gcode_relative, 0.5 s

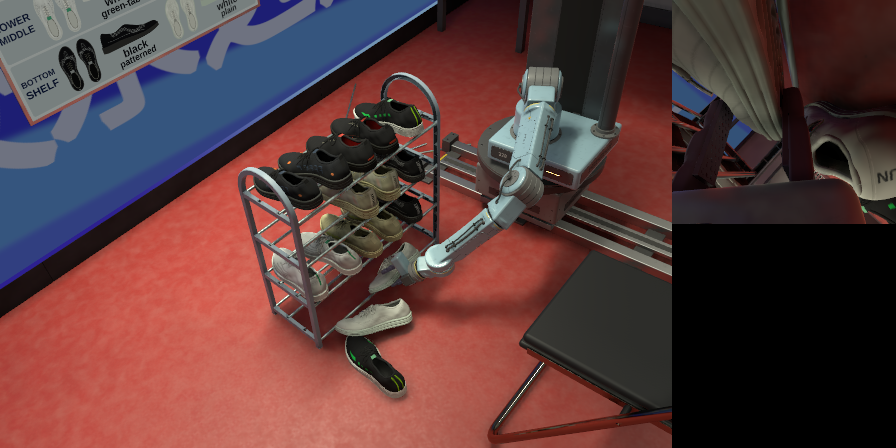R 698 -127 83, 36 -69 -63, -2 67 -74, 40. Base. Camera 1738 748 1593, -51 -54 -67, -66 75 -10

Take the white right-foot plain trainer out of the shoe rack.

G91 G1 X-51.3 Y49.8 Z3.6 A0.0 B-0.1 C-9.8 S30.8
